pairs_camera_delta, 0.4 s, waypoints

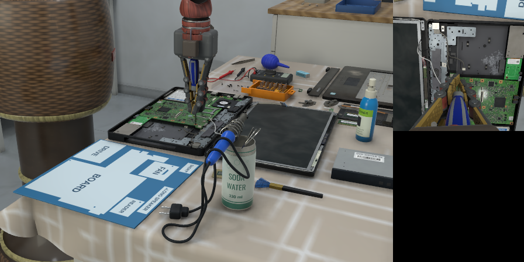R -3 -62 1162, -1 92 39, -95 -13 28, 10. Base. Camera 457, 1 -92 -39

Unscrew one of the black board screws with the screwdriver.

position x=-2 y=-1 z=+2 rotation rx=-0.7 ry=+46.1 rz=+19.3 grip=-9 | base forward=+0 left=+0 turn_left=+0.0
